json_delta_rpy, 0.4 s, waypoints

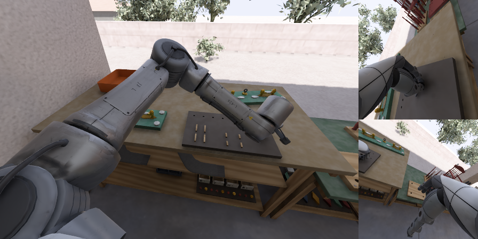R 501 -452 254, 0 0 -100, 100 0 0, 104, tips 9 -10 133, 25 112 135, 7 113 135, -11 113 131. L 692 -49 35, 19 29 -94, -83 55 0, 0, tips 17 -43 134, 26 -59 135, 7 -57 136, -11 -46 60. Base. Head 29 39. Camera 129 40 481, 68 38 -63, 49 -87 0

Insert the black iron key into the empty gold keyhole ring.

{"right": {"position": {"x": 0.1, "y": -0.1, "z": -0.1}}, "left": {"position": {"x": 1.4, "y": 1.2, "z": 17.7}, "rotation": {"roll": -4.8, "pitch": 2.5, "yaw": -0.9}, "thumb": {"thumb_x": 0.5, "thumb_y": -8.8, "thumb_z": -2.9}, "index": {"index_x": -1.5, "index_y": 4.0, "index_z": -1.3}, "middle": {"middle_x": -0.4, "middle_y": 5.6, "middle_z": -2.8}, "ring": {"ring_x": 0.0, "ring_y": 0.8, "ring_z": 0.6}}, "base": {"forward": 0.0, "left": 0.1, "turn_left": 0.0}, "head": {"pan": -0.1, "tilt": 0.0}}
